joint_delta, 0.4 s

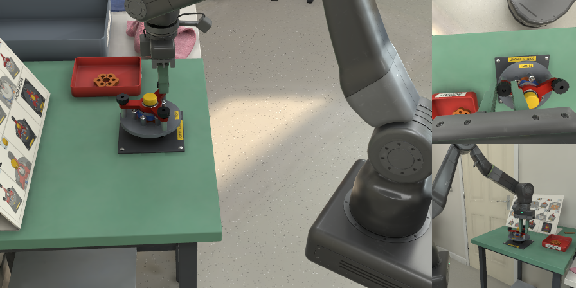R joints -8 38 82 0 60 150, 579 7 935, 0 0 -100, -61 79 0, 25. Torso joints 432. Base. Camera -81 912 1705, 38 -66 -64, -85 -52 3

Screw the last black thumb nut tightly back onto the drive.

R500500500500500529510
